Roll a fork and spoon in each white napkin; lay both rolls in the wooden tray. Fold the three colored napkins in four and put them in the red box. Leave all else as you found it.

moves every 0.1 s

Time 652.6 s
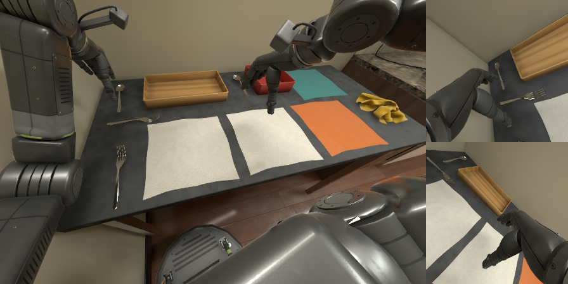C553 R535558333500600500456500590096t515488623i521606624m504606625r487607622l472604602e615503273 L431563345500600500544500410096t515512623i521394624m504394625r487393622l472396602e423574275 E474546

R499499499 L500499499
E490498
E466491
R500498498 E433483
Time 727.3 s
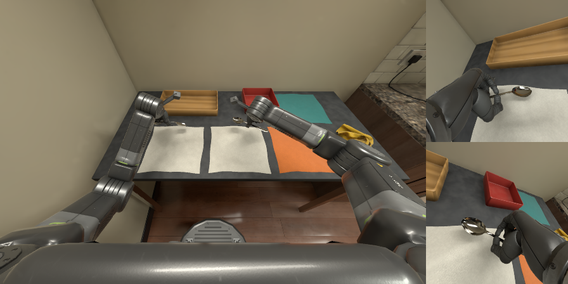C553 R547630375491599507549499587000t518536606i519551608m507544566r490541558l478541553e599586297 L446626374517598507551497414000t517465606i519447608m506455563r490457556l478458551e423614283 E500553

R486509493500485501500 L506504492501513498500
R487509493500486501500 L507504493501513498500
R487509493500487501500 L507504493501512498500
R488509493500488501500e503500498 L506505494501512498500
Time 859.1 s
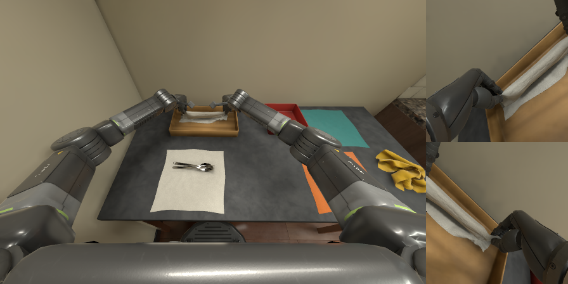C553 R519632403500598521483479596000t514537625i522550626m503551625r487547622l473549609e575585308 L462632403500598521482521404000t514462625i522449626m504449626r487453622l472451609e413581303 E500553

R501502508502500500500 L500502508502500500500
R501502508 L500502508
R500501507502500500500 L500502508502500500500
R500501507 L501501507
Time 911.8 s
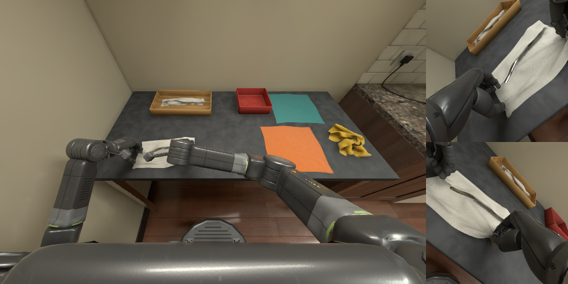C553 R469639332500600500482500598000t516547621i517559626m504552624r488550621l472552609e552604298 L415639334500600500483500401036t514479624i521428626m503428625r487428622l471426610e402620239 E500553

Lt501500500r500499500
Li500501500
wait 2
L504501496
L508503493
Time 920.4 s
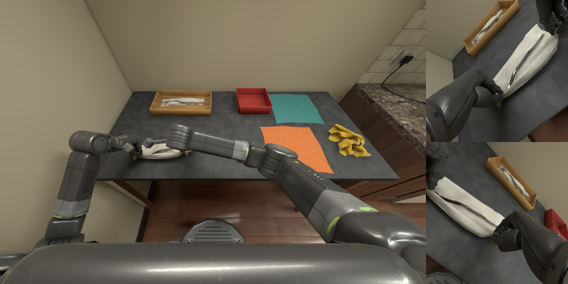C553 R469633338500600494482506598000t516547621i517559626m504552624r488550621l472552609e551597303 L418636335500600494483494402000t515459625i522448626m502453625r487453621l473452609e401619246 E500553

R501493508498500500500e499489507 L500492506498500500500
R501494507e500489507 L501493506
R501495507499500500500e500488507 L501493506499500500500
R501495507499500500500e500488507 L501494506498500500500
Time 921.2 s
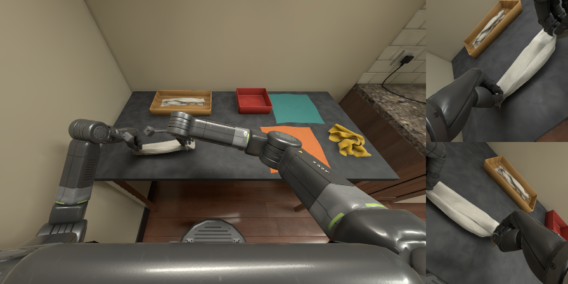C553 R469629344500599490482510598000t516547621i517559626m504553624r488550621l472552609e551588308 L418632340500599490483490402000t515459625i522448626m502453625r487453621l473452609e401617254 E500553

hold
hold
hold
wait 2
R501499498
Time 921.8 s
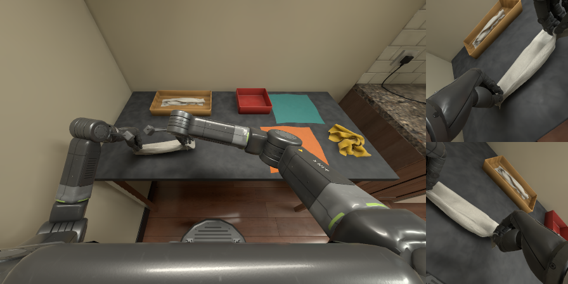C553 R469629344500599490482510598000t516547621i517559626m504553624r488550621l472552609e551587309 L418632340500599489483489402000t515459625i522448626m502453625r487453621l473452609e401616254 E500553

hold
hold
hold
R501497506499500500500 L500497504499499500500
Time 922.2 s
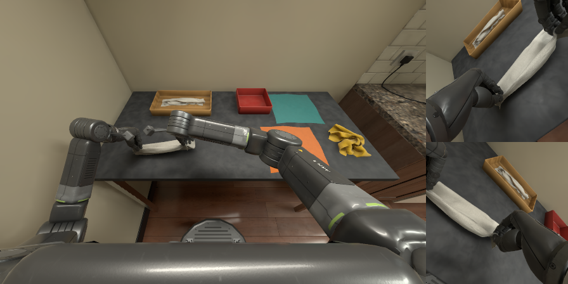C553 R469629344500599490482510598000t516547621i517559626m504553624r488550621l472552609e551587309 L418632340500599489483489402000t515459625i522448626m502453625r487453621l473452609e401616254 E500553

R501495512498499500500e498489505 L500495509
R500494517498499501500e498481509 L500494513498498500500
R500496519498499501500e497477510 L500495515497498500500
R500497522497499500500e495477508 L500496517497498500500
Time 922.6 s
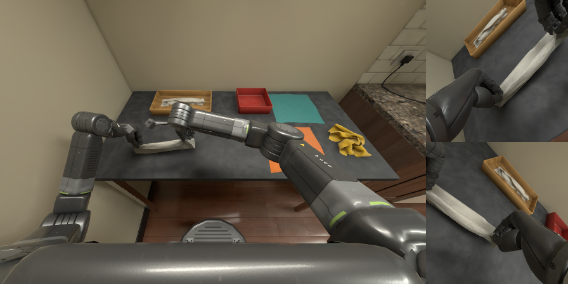C553 R469628350500599487481513597000t516547621i517559626m504553624r488550621l472552609e551581311 L418630345500599486485487402000t515459625i522448626m502453625r487453621l473452609e401615260 E500553

R500498524496499500500e490477507 L500497518497498501500
R499502525496498501500e489481505 L500501519496498501500
R500506525496498501500e487485503 L499505521495498501500
R500510524495498501500e483489501 L500508520495498500500
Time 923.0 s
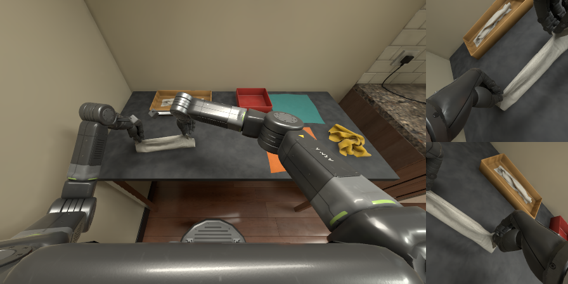C553 R468629359500598481479519596000t516547621i517559626m504553624r488550621l472552609e547574313 L417631352500598481488481403000t515459625i522448626m502453625r487453621l473452609e403612269 E500553

R500511522496498501500e481494499 L500509518496498500500
R500513518496498501500 L500511515496498501500
R500514513497498500500 L500512512497498501500
R500515509497499500500 L501512509497499501500
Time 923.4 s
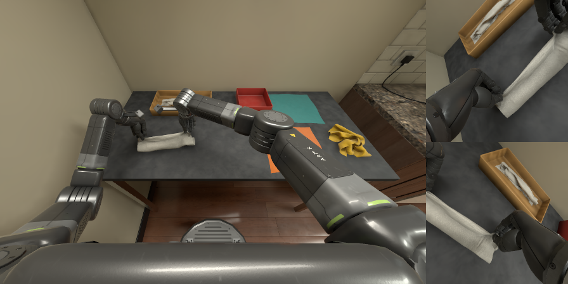C553 R467634367500597475476525594000t516547621i517559626m504553624r488550621l472552609e540573312 L417636359500597475491475404000t515459625i522448626m502453625r487453621l473452609e406610275 E500553

R500513507498499500500 L500511506498499501500
R501508503 L500507504499499500500
hold
L502499499500500500500
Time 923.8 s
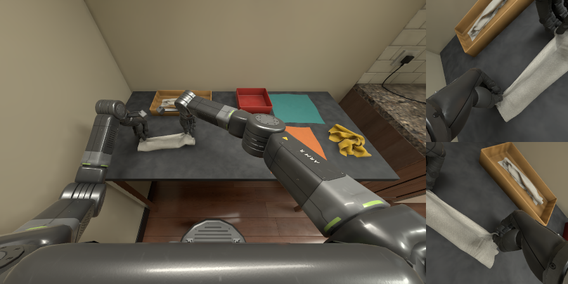C553 R467638369501596472475527593000t516547621i517559626m504553624r488550621l472552609e536574310 L416639361500596472492472404000t515459625i522448626m502453625r487453621l473452609e408609277 E500553

R502499499
hold
hold
hold
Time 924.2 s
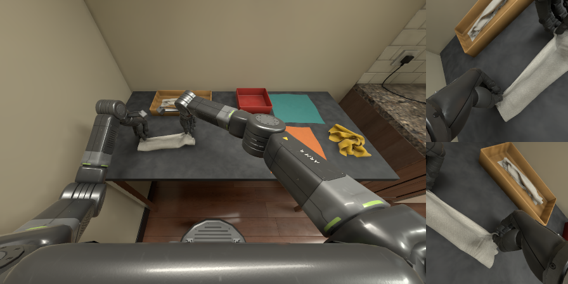C553 R467639369501596473475526593000t516547621i517559626m504553624r488550621l472552609e536574310 L417639361500596472492473404000t515459625i522448626m502453625r487453621l473452609e408609277 E500553

hold
R501502500499500501500 L500502500499500500500
R501506502498500501500 L500505502
R501508503498500500500 L501507503499500500500
R501508503 L501507503499500500500
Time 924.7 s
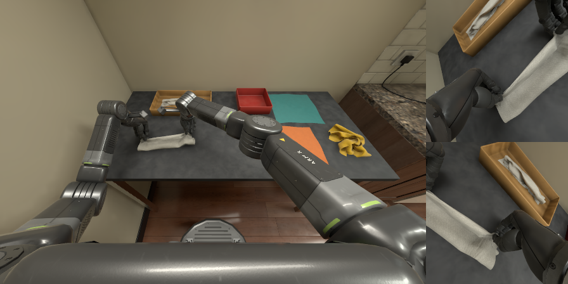C553 R467641370500596471475528593000t516547621i517559626m504553624r488550621l472552609e533575309 L416641362500596471492471405000t515459625i522448626m502453625r487453621l473452609e408609278 E500553

R500508502499500500500 L501507503498500500500
R501508502498500500500 L501506503
L501503502
R502501499
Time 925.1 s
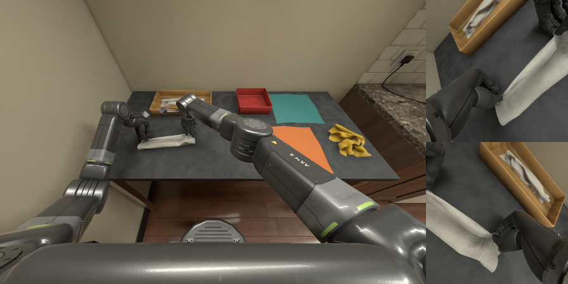C553 R467644371500595469475530592000t516547621i517559626m504553624r488550621l472552609e527575307 L417644363501595469492469405000t515459625i522448626m502453625r487453621l473452609e410609280 E500553

hold
hold
hold
hold
Lt505463481l500499500
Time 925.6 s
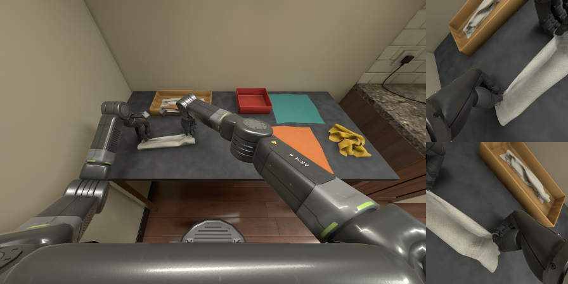C553 R467644371500595469475530592000t516547621i517559626m504553624r488550621l472552609e527575307 L417644363501595469492470405000t515459625i522448626m502453625r487453621l473452609e409609280 E500553

R501498499t502515493i503483494m500498499r499503500l500503500 Lt504473487i498516493m502504497r500496501l499496501
Rt500498500i503494497m500505500r499509500l499508500 Lt501493496i499499499m502493499r500492500l499492501
Rt499486503i503503499m500509501r500511500l500510500 Lt500509499i498491499m501487500r500487501l499487500
Rt498483503i501504499m500510501r500509500 Lt500514500i496487500m501487500r501492500l500490500
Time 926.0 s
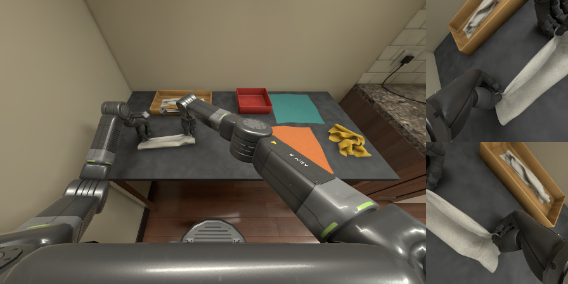C553 R467644371500595469475530592000t516543622i520558625m504557624r487558621l472559609e527575307 L417644363501595469492470405000t515457623i523445626m504445625r487445622l472443610e410609280 E500553

Rt498485503i501505501l501506500 Lt500515501i497489499m501490500r500492500l500494499
Rt499494501m500502501r500502500 Lt500506501i498495500m501496500l501496500
Rt500499500l500502500 Li499500500
Rt500502500 Lt500499500m500501500
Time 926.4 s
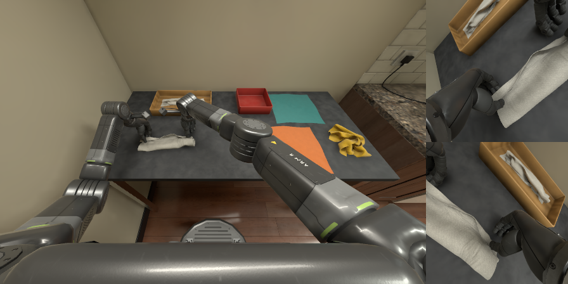C553 R467644371500595469475530592019t515530624i521563626m504563626r487563621l473565609e527575307 L417644363501595469492469405019t515470624i520437625m505436625r487437622l473436609e410609280 E500553

hold
Rt500501500 Lt500499500
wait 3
R501493499 L501493500
R502487500 L501488501
R502482500 L501482501
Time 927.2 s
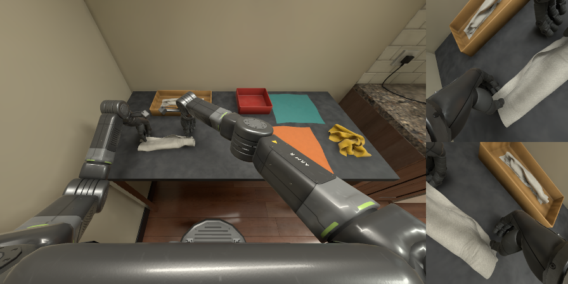C553 R467642371500595469475530592017t515531624i521563626m504563626r487563621l472565609e527574307 L417642363501595469492469405017t515469624i521437625m504437625r487437622l473435610e409608280 E500553

R502481500501500500500 L501480500
R502478497505500500500 L500477498504500500500
R504477495509500500500 L499477495509500500500
R506478490511500500500e537495512 L499478491511500501500
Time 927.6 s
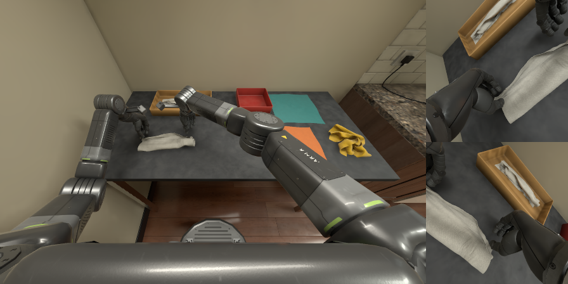C553 R468634371501597475475524594017t515531624i521563626m504563626r487563621l472565609e536572311 L416635363501597474492475404017t515469624i521437625m504437625r487437622l473435610e408608279 E500553

R506480488511500501500 L499480490511500501500
R506483488509500500500 L498483489510500500500
R506487489507500500500 L498487490508500500500
R504491493504500500500 L499492494
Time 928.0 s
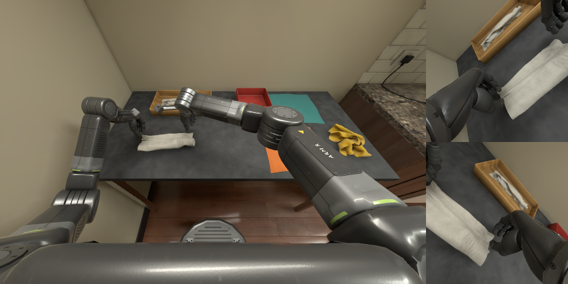C553 R470628368500599488475512596017t515531624i521563626m504563626r487563621l472565609e547570314 L415628360500599488492488401017t515469624i521437625m504437625r487437622l473435610e404610273 E500553

L500496497502500500500
R501498499
hold
hold
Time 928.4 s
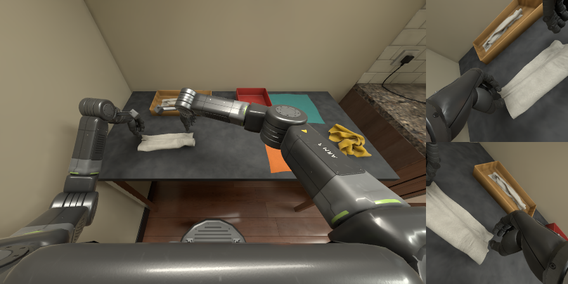C553 R470627367500599489475510596017t515531624i521563626m504563626r487563621l472565609e548570314 L415627360500599490492490401017t515469624i521437625m504437625r487437622l473435610e404611271 E500553

L501498499
R501499498501500500500t500497500i500502500m500502500r500503500l500503500 L501499498t500503500i500496500m500497500r500497500l500496500
R503501494502500500500t500494500i500506500m500506500r500507500l500506500 L500501495501500500500t500506500i500494500m500494500r500494500l500493500
R505504488503500500500t500494500 L500503490503500500500
R507507484504500500500 L500506487504500500500m500497501
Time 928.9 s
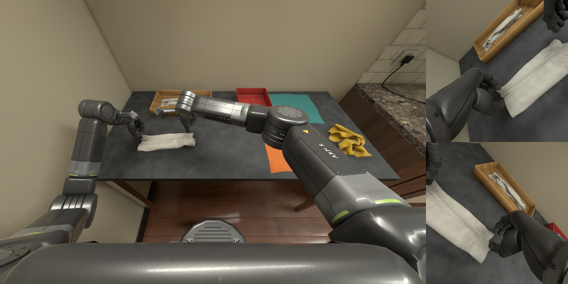C553 R471628365500600491475508597027t515526624i521568626m504568626r487569621l472570609e550571314 L415628358500600491492491401027t515474624i521432625m504432625r487432622l473429610e403612269 E500553

R507509482505500501500 L501508485505500500500
R507512482506500501500l500501500 L500511484506500500500
R506514483506500500500e510507498 L500514485506500500500
R505516486505500500500 L500516487505500500500
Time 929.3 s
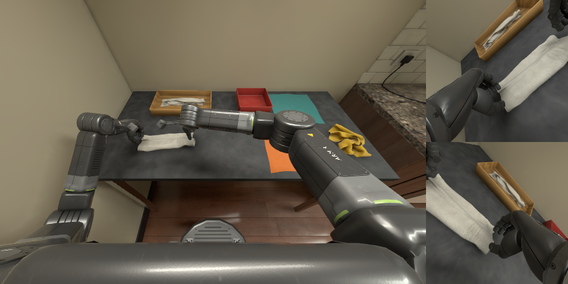C553 R473632360500600498475502597029t515525624i521569626m504569626r487570621l472571609e556574314 L414632354500600498492498400029t515475624i521432625m504431626r487431622l473429610e402616259 E500553

R503516488504500500500 L500516489505500500500
R503517490504500500500 L500516490504500500500
R502513492504500500500 L501514492503500500500
R502508495 L501508495502500500500
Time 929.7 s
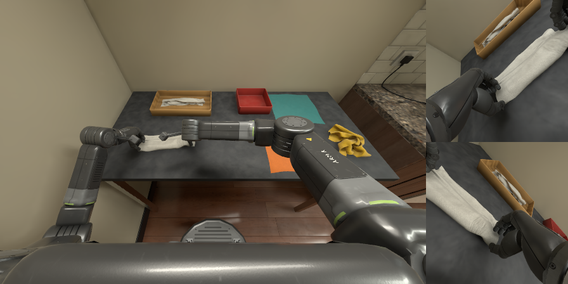C553 R474640356500600505475495597030t515525624i521569626m504569626r487570621l472571609e557578313 L414640350500600504492504400029t515475624i521432625m504431626r487431622l473429610e403619251 E500553

R501502498
hold
hold
hold
hold
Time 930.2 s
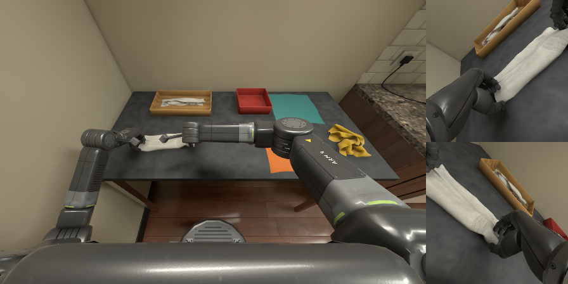C553 R474640356500600505475495597030t515525624i521569626m504569626r487570621l472571609e557579312 L414641349500600505492505400029t515475624i521432625m504431626r487431622l473429610e404620250 E500553

R501502499 L501502499
R501505499 L501505499
R501507498 L501507498
R501507498 L501506498
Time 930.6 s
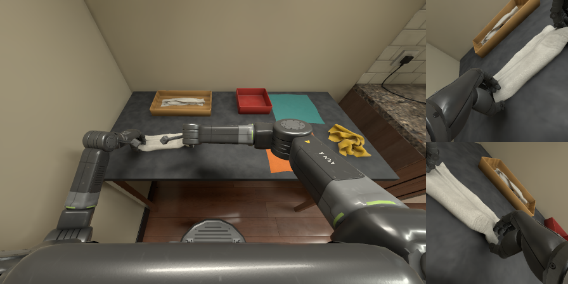C553 R474643355500600505475495597030t515525624i521569626m504569626r487570621l472571609e557580312 L414643349500600505492505400029t515475624i521432625m504431626r487431622l473429610e404620249 E500553

R501507498 L501506499
R501506498 L501506499
R501503498
R501501499
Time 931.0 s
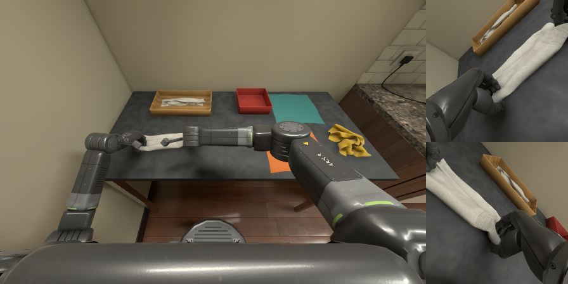C553 R474645355500600505475495597030t515525624i521569626m504569626r487570621l472571609e557582311 L414645349500600505492505400029t515475624i521432625m504431626r487431622l473429610e405620249 E500553

L501499499
hold
Li501499500
hold
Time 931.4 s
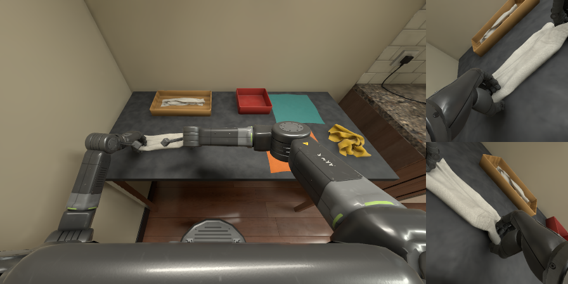C553 R474645355500600505475495597030t515525624i521569626m504569626r487570621l472571609e557582311 L414645349500600505492505400029t515475624i521431625m504431626r487431622l473429610e405620249 E500553

hold
hold
L501499499
R501500499 L501500499i500500501
R501501499 L501501499
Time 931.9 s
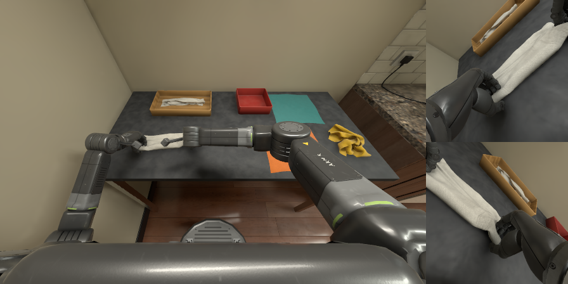C553 R474645355500600505475495597029t515525624i521569626m504569626r487570621l472571609e557582311 L414645349500600505492505400029t515475624i521431625m504431626r487431622l473429610e405620249 E500553

R501502499 L501501499
R501502499 L501502499
hold
Ri500500499
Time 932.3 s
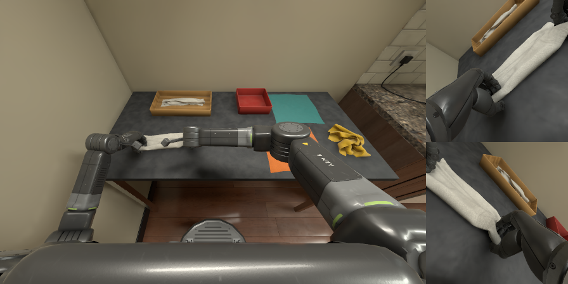C553 R474645355500600505475495597029t515525624i521569625m504569626r487570621l472571609e556582312 L414645349500600505492505400029t515475624i521431626m504431626r487431622l473429610e405621249 E500553

Li499500499
L501502500
Rt501499501
Ri500500501
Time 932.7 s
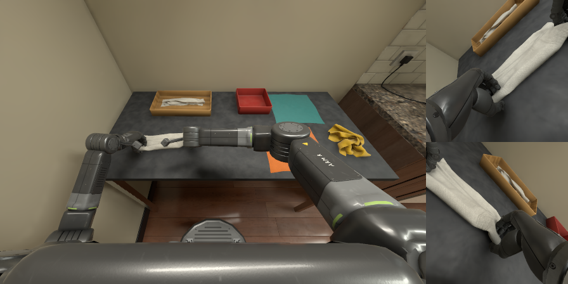C553 R474645355500600505475495597029t515525624i521569625m504569626r487570621l472571609e556582312 L414645349500600505492505400029t515475624i520431625m504431626r487431622l473429610e404621249 E500553

hold
Li501500500
hold
Rt501501500i500499500m500498500r500499500l500499500 Lm500502499r500501500l500501500
Rt501506500i500495500m500494500r500496500l500495500 Lt500496500i500504500m500506499r500505500l500505500
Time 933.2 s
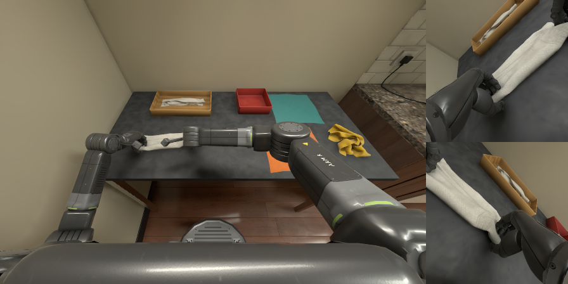C553 R474645356500600505475495597028t515525625i521568625m504569626r487570621l472571609e556582312 L414645349500600505492505400029t515475624i521431625m504432625r487431622l473429610e404621249 E500553

Ri500495500 Lm500505500
Ri500494500m500494500r500496500l500495500 Lt500495500i500504500m500504500r500505500l500505500
Rt500506500i500494500m500494500r500495500l500495500 Lt500495500i500504500m500504500r500505500l500506500
Rt500506500i500494500m500494500l500495500 Lt500495500i500504500m500505500r500505500l500506500
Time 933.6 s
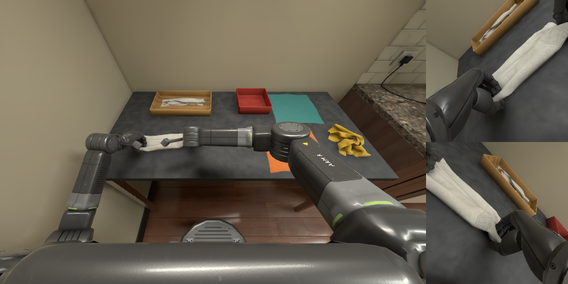C553 R473645355500600505475495597016t515530625i521561626m504561626r487564621l472565609e556582312 L414645349500600505492505400020t515472624i521436625m504438625r487437622l472436610e404621249 E500553

Rt500507500i500494500m500494500r500495500l500495500 Lt500495500i500504500r500505500l500506500
Rt500507499i500494499m500494499r500495500l500495500 Lt500494500i500504500m500505500r500505500l500506500
Rt500508499i500494499m500494499r500495500l501495500 Lt500494500i500504500m500505500r500505500l500506500
Ri500494500m500494500r500495500l501495500 Lt500493499i500505500m500505500r500505500l500506500
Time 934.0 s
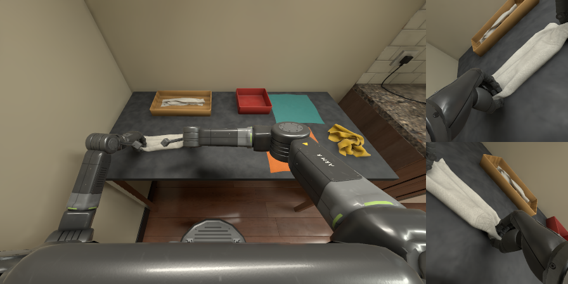C553 R473645355500600505475495597002t515537625i521554625m504553625r487558621l472558609e556582312 L414645349500600505492505400011t515468625i521441625m504444625r487444622l472444610e404621249 E500553

Rt500506500m500495500r500495500l500495500 L500502500t500492499i500505500m500505500r500506500l500506500
Rt500506500i500493499m500495500r500495500l500495500 Li500505500m500505500r500506500l501506499
Rt500508499r500495500l500495500 Lt500494500i500505500m500505500r500506500
Rt501507498i499495498m500498499r500494500l500496500 Lt500495500i500506500m500505500
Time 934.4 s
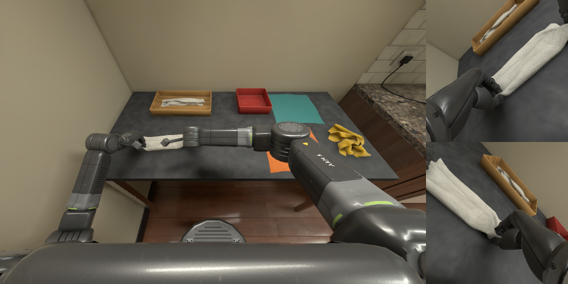C553 R473645355499600505475495597000t515538626i522552626m504549626r487552622l472553609e556582312 L414645350500600506492506400001t515463625i521446626m504448626r487450622l472450609e404621249 E500553

Rt502521492i498488495m501494497 Lt500493500i500507499m500501500
Rt504533485i497481492m501491495 Lt500493498i499504499m500503499
Rt505539479i497477489m501489493 Lt502479492i498512495m500507496
Rm501490494 Lt504466484i498518492m501511494
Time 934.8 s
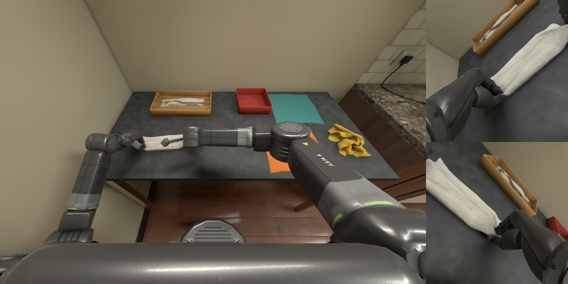C553 R473645355500600505475495597000t515540625i522552626m504548626r487547622l472549609e556582312 L414645350500600506492506400000t515463626i521449626m504449626r487453622l473451609e404621249 E500553

Lt505460479i498521490m501513494
Rt505537480
hold
Lt505461480
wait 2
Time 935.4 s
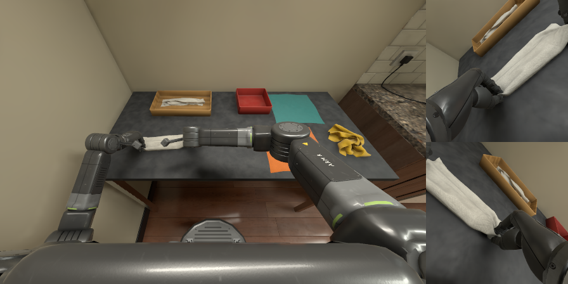C553 R473645356500600506475495597000t515541625i522552626m507548626r487547622l472549609e556582312 L414645349500600506492506400000t515461625i521447626m506449627r487453622l473451609e404621249 E500553

L501502499
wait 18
R501499500499500500500 L501500499499500500500
R501497500 L501497500498500500500
R501494500498500500500 L501495500498500500500
R501492500498500500500 L501492501498500500500
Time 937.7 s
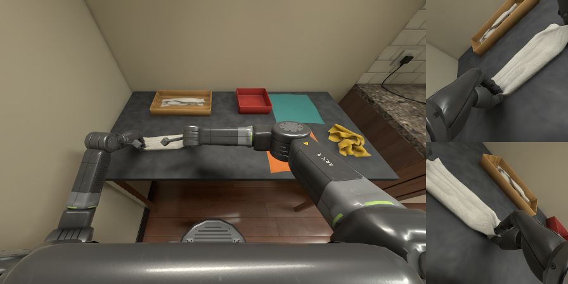C553 R474645355500600504475496597000t515541625i522552626m507548626r487547622l472549609e556582312 L414644349500600504492504400000t515461625i521447626m506449627r487453622l473451609e404620250 E500553

R501490501498500500500 L501490501498500500500m499512493
R501490501498500500500 L501489501498500500500
R501489502497500500500 L501490502497500500500
R501489502497500500500 L500489503497500500500
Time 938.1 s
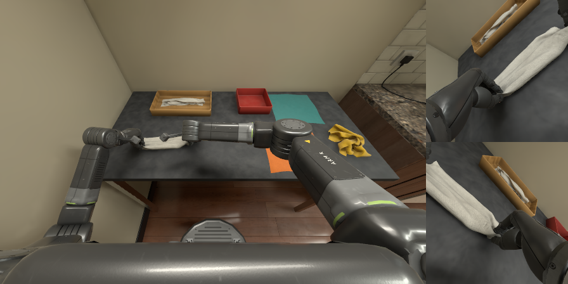C553 R474641356500600501475499597000t515541625i522552626m507548626r487547622l472549609e557580312 L414641350500600501492501400000t515460625i521447627m503451626r487453622l473451609e403619253 E500553

R501488503496500500500 L500488504496500500500
R501489504496501500500 L501488505496501500500
R501488506496501500500 L501488506495501500500
R501488506495501500500 L501488507495501500500
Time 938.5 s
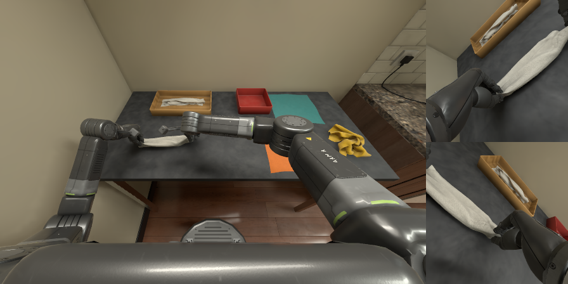C553 R474637358500600495476505597000t515541625i522552626m507548626r487547622l472549609e556577313 L414637352500600495491495401000t515460625i521447627m503451626r487453622l473451609e402616259 E500553

R501489505495501500500 L501489506496501500500
R500489504496501500500 L501488506496501500500
R501489504497501500500 L501488505496501500500
R501489504497500500500 L501488505497501500500
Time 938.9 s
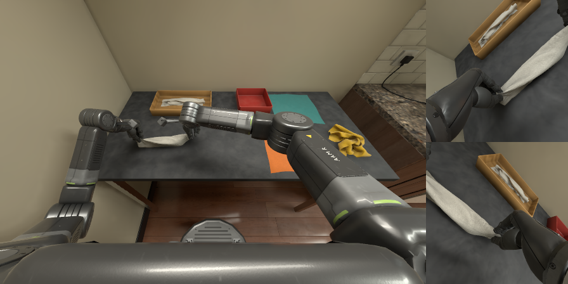C553 R474634359500599490477510597000t515541625i522552626m507548626r487547622l472549609e554575314 L414634354500599489490489401000t515460625i521446627m503451626r487453622l473451609e402613265 E500553

R502489504497500500500 L501490504497500500500
R501490503497501500500 L501490503498500500500
R501491502497501500500 L501491503498501500500
R501492502 L501492503498501500500
